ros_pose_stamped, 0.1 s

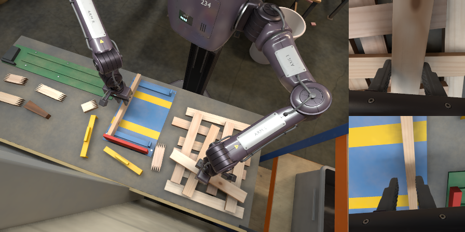R 477 -126 113, -1 3 -100, 27 -96 -3, 26. L 522 353 77, 2 0 -100, 100 6 2, 44. Base. Camera 699 261 933, -35 -17 -92, -57 82 6
right_pose: {position: {x: 0.4767, y: -0.1257, z: 0.1131}, orientation: {x: -0.990, y: -0.139, z: 0.002, w: 0.015}}
right_gripper: {position: 0.0264}
left_pose: {position: {x: 0.5224, y: 0.3529, z: 0.0767}, orientation: {x: 0.686, y: 0.727, z: 0.008, w: 0.007}}
left_gripper: {position: 0.0444}
base: {forward: 0.0000, left: 0.0000, turn_left: 0.000}

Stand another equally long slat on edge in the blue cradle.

right_pose: {position: {x: 0.4750, y: -0.0999, z: 0.1446}, orientation: {x: -0.985, y: -0.164, z: 0.009, w: 0.058}}
right_gripper: {position: 0.0384}
left_pose: {position: {x: 0.5110, y: 0.3265, z: 0.1017}, orientation: {x: 0.719, y: 0.693, z: 0.031, w: 0.038}}
left_gripper: {position: 0.0345}
base: {forward: -0.0002, left: 0.0000, turn_left: 0.000}
